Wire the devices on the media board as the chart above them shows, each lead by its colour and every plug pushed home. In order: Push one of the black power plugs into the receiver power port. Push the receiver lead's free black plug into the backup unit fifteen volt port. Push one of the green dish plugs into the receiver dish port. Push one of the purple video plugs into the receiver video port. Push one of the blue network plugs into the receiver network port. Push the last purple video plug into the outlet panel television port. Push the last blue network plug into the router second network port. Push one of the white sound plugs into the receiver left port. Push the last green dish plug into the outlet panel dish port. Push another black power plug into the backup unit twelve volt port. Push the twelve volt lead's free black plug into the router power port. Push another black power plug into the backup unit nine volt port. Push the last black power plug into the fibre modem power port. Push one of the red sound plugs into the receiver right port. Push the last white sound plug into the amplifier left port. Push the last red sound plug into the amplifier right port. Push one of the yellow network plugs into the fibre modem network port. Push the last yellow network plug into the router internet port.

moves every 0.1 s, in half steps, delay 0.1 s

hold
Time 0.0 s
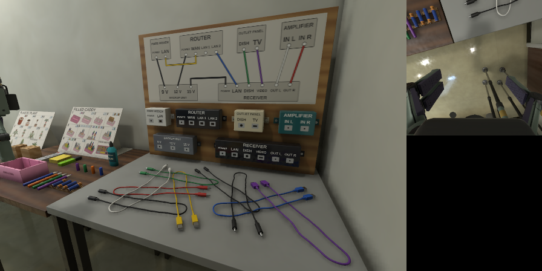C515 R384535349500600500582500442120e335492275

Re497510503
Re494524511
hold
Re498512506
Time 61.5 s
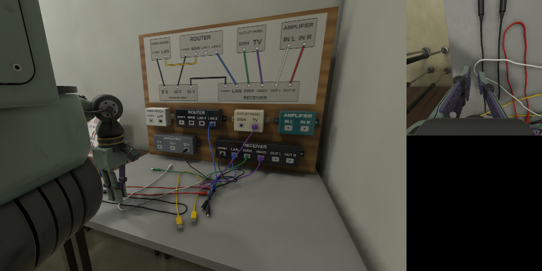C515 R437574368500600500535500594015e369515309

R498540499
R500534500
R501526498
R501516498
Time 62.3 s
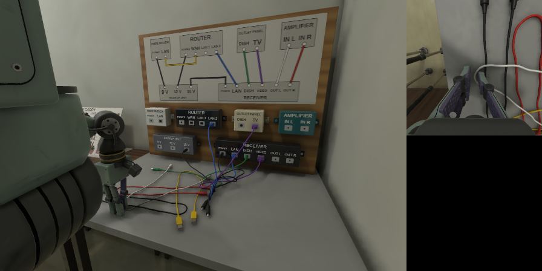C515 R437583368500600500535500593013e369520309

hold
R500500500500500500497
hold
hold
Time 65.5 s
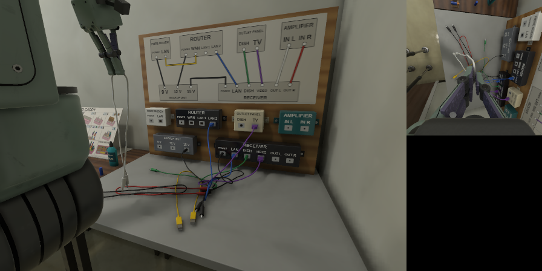C515 R443486379509596528534470589004e382486320

hold
hold
hold
R503498499
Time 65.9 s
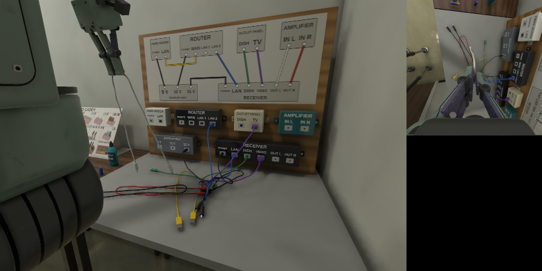C515 R443486379509596528534470589004e382486320

R518496495499502497500
R538492493497506495500e514504530
R560488490494512492500
R578488487493516489500
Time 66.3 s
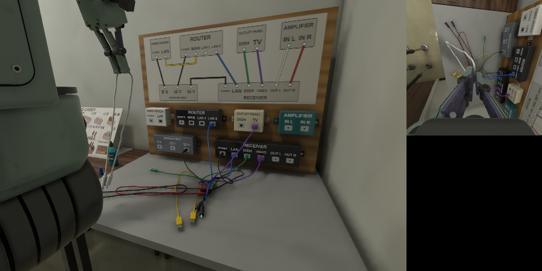C515 R448485378512596527536471588004e384486323

R590486483494518487500
R596484483494518487500
R595486485493518489500
R597488485492518491500e546480540
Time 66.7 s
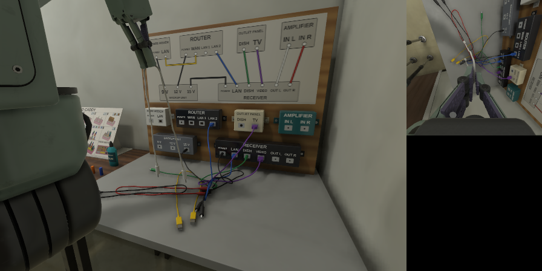C515 R468482375523595519545472584004e391484332

R597492487494518492500e550482541
R596494489494518492500e557492550
R595496491496516494500e562490548
R597498492497516497500
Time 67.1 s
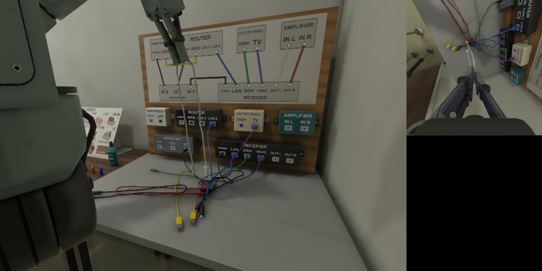C515 R489480372530595511555473579004e403480342

R597498492496516499500
R597498494496516499500
R594502497499514497500e576496539
R589504497499512497500e579508542
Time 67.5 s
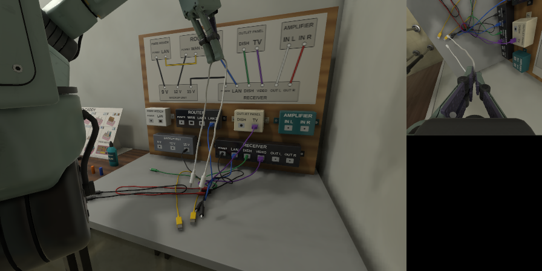C515 R510480371531595504564476573004e419476351

R585508502498512499500
R582514506498510499500
R575518510497508501500
R570522517
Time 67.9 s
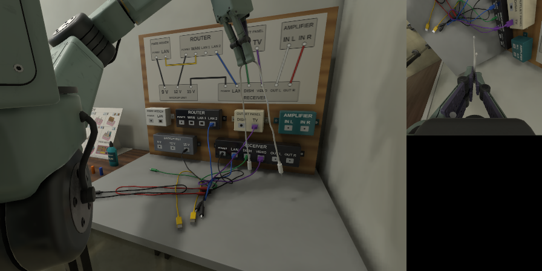C515 R529482372531595500570477568004e435477359

R564528523499502502500
R555532524499502502500
R545536523501500504500
R536540518501500504500
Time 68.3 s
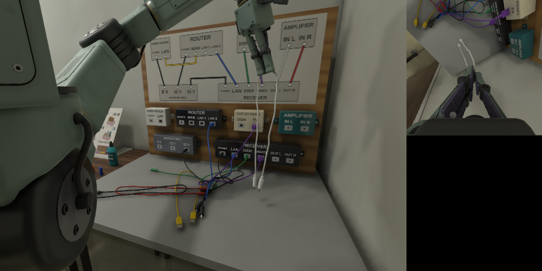C515 R542489377529596498572480566004e449478362

R524542510501500504500e515510507
R512544502501500504500e500510506
R500550487501500504500e489514507
R492556474500500506500e480516508
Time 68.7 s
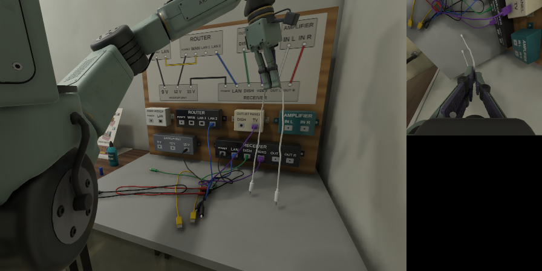C515 R547498378525597498573483566004e453480364

R485558462499500508500e477516507
R481560450499500508500e473514506
R478562445499500508500e475518507
R479564443498500508500e486540518
